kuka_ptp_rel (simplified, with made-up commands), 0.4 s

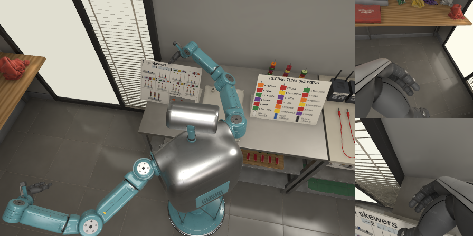R joints 84 27 -53 59 61 -74 88, 706 -190 278, 21 71 -67, 68 -60 -43, 43, tips 15 18 124, 22 76 125, 4 77 125. L joints 110 115 -68 70 102 -96 36, 218 684 340, 37 -64 -67, -52 -74 42, 36, tips 15 -21 125, 21 -72 126, 4 -72 125. Torso joints 353. Base. Camera -377 216 1433, 49 -18 -85, -44 -90 -6

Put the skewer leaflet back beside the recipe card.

R: PTP_REL {A1 -4.19, A2 1.69, A3 -0.35, A4 6.36, A5 -1.87, A6 1.12, A7 4.05}
R: GRIP(43.6)
